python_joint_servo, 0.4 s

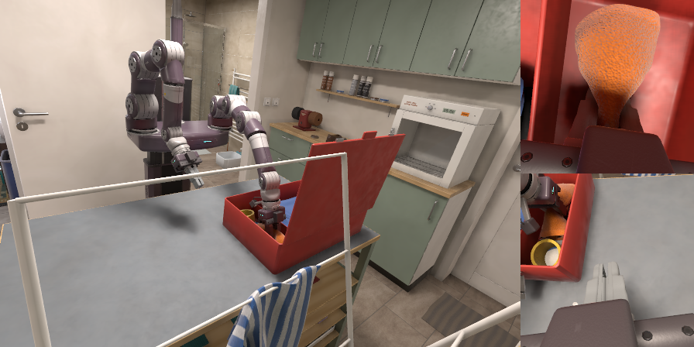R joints -13 9 50 123 1 -52 0, 426 -105 1030, 74 17 -65, 22 -98 0, 4. L joints -11 77 13 42 -7 28 16, 664 90 869, 34 0 -94, 0 -100 0, 23. Torso joints 817. Base. Camera 1220 -514 1462, -69 61 -38, 61 78 13
right.servo_j([-0.234, 0.165, 0.875, 2.142, 0.013, -0.904, 0.001])
right.gripper.move(0.004)
left.servo_j([-0.183, 1.350, 0.232, 0.736, -0.125, 0.485, 0.284])
left.gripper.move(0.023)
torso.move(0.817)
base.move(0.000, 0.000, 0.000)

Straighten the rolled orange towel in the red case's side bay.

right.gripper.move(0.007)
left.servo_j([-0.184, 1.351, 0.230, 0.734, -0.123, 0.488, 0.283])
left.gripper.move(0.038)
